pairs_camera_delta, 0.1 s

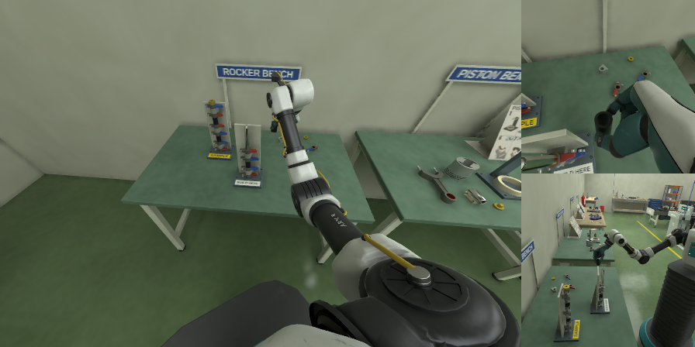R 63 -202 736, -53 49 70, 55 -43 72, 12, tips 16 28 124, 16 63 125, 7 45 62, -10 43 56, -22 41 51. Base. Head -26 44. Camera 702, 2 -70 -72

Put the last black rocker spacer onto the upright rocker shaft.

position x=-23 y=-4 z=-21 rotation rx=-2.8 ry=+10.4 rz=+7.9 grip=-12 thumb thumb_x=+3 thumb_y=+22 thumb_z=-7 index index_x=+2 index_y=-21 index_z=-7 middle middle_x=+0 middle_y=+0 middle_z=+0 ring ring_x=+0 ring_y=-1 ring_z=+0 little little_x=+0 little_y=+0 little_z=+1 | base forward=+0 left=+0 turn_left=+0.0 | head pan=+0.1 tilt=+0.0
